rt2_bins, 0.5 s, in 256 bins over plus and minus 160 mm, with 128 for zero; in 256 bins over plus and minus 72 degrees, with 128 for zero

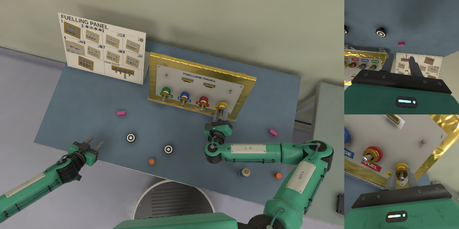R 542 -249 183, 90 -32 -30, -5 -76 65, 30. L 455 314 160, 62 -35 -71, 50 87 1, 44. Base. Camera 239 -5 1324, 26 -2 -97, -8 -100 0

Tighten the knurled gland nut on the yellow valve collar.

0 127 128 128 223 114 87 254 128 128 128 128 128 128 154 128 128 128
